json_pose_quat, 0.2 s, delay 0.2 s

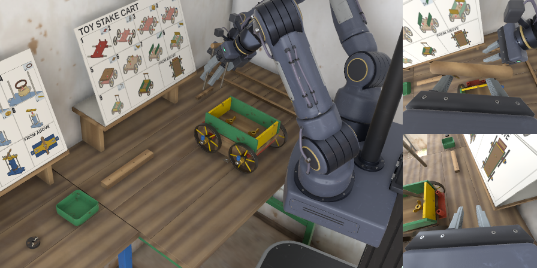R 556 -148 947, 27 65 -71, 92 -39 0, 30. L 486 -68 1063, 58 -7 -81, -46 -85 -26, 78. Base. Camera -66 1248 1967, 32 -70 -64, -89 -45 6
{"right": {"position": [0.556, -0.148, 0.947], "rotation": [0.214, -0.770, -0.511, -0.318], "gripper": 0.030}, "left": {"position": [0.486, -0.068, 1.063], "rotation": [0.054, -0.912, 0.273, -0.303], "gripper": 0.078}, "base": [0.000, 0.000, 0.000]}

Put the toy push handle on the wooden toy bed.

{"left": {"position": [0.481, -0.054, 1.013], "rotation": [-0.026, -0.946, 0.119, -0.299], "gripper": 0.068}}
